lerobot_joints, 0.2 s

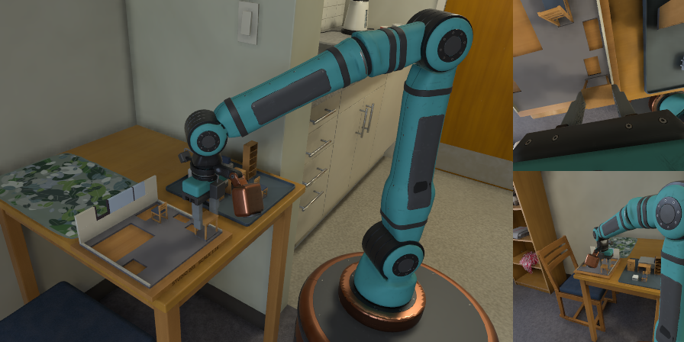R joints -60 -2 117 0 64 -132, 335 471 814, 0 0 -100, 20 -98 0, 46. Camera -316 978 1395, 61 -63 -48, -70 -72 5
{"j1.pos": -59.9, "j2.pos": -1.6, "j3.pos": 117.2, "j4.pos": -0.2, "j5.pos": 64.3, "j6.pos": -131.8, "grip.pos": 42}

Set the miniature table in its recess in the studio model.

{"j1.pos": -59.9, "j2.pos": -1.5, "j3.pos": 117.3, "j4.pos": -0.2, "j5.pos": 64.0, "j6.pos": -131.8, "grip.pos": 33}
